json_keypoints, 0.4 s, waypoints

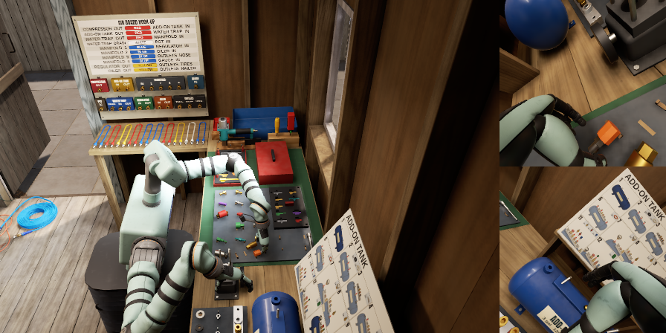R 387 -400 359, 0 0 -100, 100 0 0, 81, tips 13 -10 103, 18 89 104, 3 90 105. L 503 14 70, -11 32 -94, -31 89 34, 30, tips 13 -10 104, 13 -68 105, 6 -36 62. Base. Camera 420 -1111 1359, 3 80 -60, 100 -6 -2
{"right": {"points": [387.3, -400.0, 479.2, 336.9, -399.7, 359.2, 437.5, -399.8, 359.1], "thumb": [12.7, -10.4, 103.3], "index": [17.8, 89.0, 104.3], "middle": [3.4, 89.7, 105.3]}, "left": {"points": [516.7, -24.7, 182.8, 495.3, 36.2, 78.6, 510.6, -8.0, 61.5], "thumb": [12.8, -10.0, 104.4], "index": [13.0, -68.3, 105.5], "middle": [5.5, -36.5, 62.2]}, "base": [0.0, 0.0, 0.000]}

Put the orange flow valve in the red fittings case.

{"right": {"points": [387.0, -399.4, 479.4, 336.7, -399.1, 359.5, 437.3, -399.2, 359.4], "thumb": [12.6, -10.3, 103.3]}, "left": {"points": [516.4, -25.1, 175.5, 495.2, 35.7, 71.2, 510.6, -8.6, 54.2], "thumb": [13.0, -9.9, 104.3], "index": [12.7, -68.1, 105.4], "middle": [5.5, -37.0, 61.7]}, "base": [0.1, -0.1, 0.000]}
